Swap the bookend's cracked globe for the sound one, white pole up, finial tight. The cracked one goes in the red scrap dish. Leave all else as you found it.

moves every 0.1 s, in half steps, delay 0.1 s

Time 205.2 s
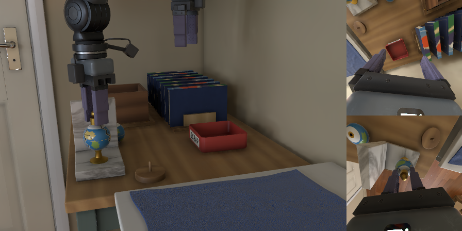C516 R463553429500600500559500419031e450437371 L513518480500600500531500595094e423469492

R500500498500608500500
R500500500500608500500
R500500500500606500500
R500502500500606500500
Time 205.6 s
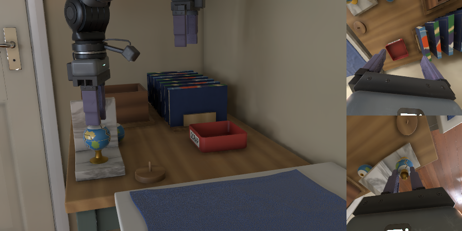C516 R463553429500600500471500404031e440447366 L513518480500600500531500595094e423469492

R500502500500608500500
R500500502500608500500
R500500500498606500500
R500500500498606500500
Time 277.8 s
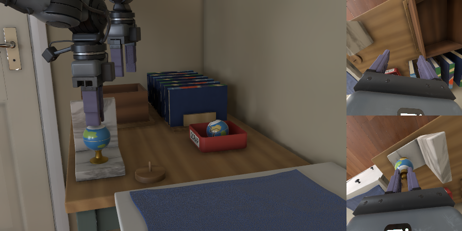C516 R462553428500600500515500599020e402468372 L471538493500600500528500596076e383460494

R502500500500560500500
hold
hold
R502500500500542500500
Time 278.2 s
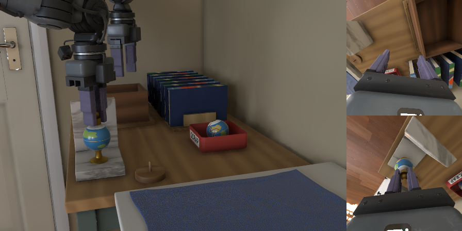C516 R463553428500600500550500587020e396469375 L471538493500600500528500596076e383460494

R502500500500582500500
R502500500500594500500e481500519
R502500500500590500500
R500500500500568500500
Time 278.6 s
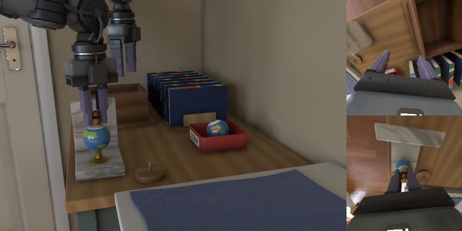C516 R463553429500600500589500545020e393469379 L471538493500600500528500596076e383460494

R500500500500480500500
R500500500500456500500
hold
hold
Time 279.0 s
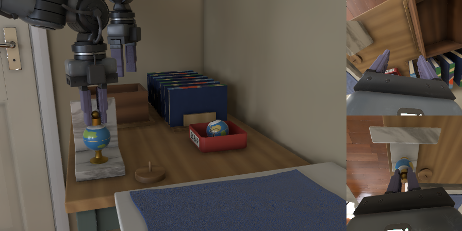C516 R463553429500600500590500545020e392469379 L471538493500600500528500596076e383460494

hold
R502500500500546500500
R502500500500592500500
R500500500500606500500
R500500500500608500500e488498531
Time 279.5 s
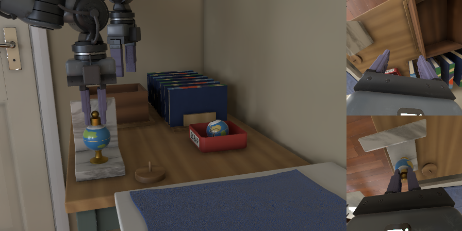C516 R463553429500600500600500502020e390469384 L471538493500600500528500596076e383460494

R500500500500610500500
R500500500500604500500
R500500500500562500500
R500500500498522500512
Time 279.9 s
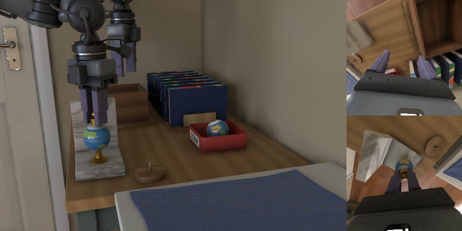C516 R463553429500600500574500433021e388468391 L471538493500600500528500596076e383460494

hold
hold
hold
hold
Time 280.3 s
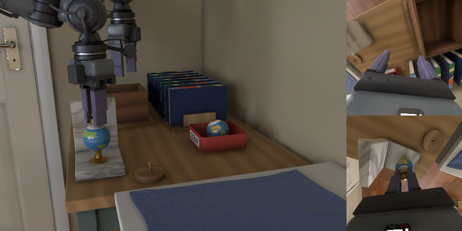C516 R463553428500600500571500430021e388468391 L471538493500600500528500596076e383460494

hold
R500496500500500500507
R500480500
R498460500500500500510
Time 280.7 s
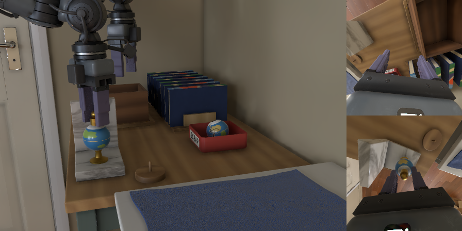C516 R463552428500600500571500430040e388468391 L471538493500600500528500596076e383460494

R498436498
R490422495500500502511
R469426486
R450440476500500500505
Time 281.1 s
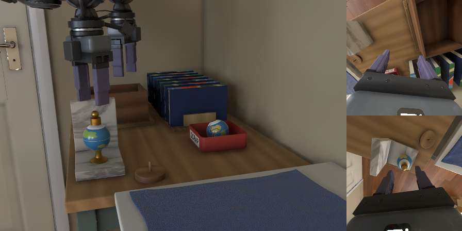C516 R462540428500600500571500429061e387469385 L471538493500600500528500596076e383460494

R448462474
R457482481
R477494490
hold
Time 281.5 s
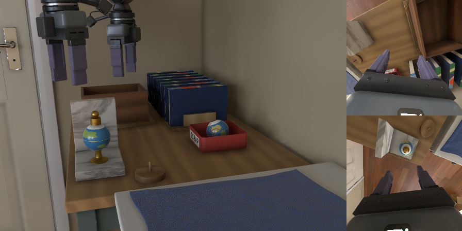C516 R452530423500600500571500429066e382470372 L471538493500600500528500596076e383460494

hold
hold
hold
hold
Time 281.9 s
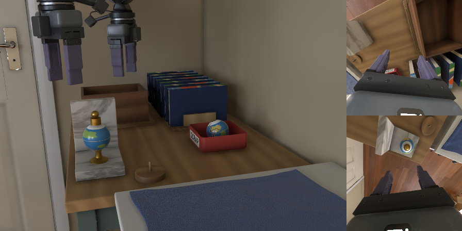C516 R451530423500600500571500430066e382470371 L471538493500600500528500596076e383460494

hold
hold
hold
hold
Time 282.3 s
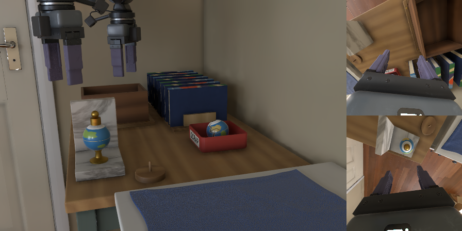C516 R451530423500600500571500429066e382470371 L471538493500600500528500596076e383460494

hold
hold
hold
hold
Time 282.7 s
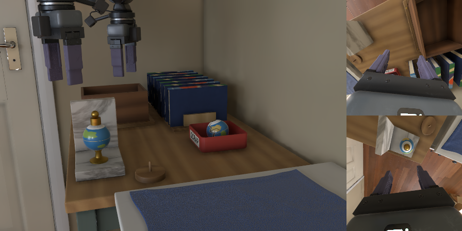C516 R451530423500600500571500429066e382470371 L471538493500600500528500596076e383460494

done
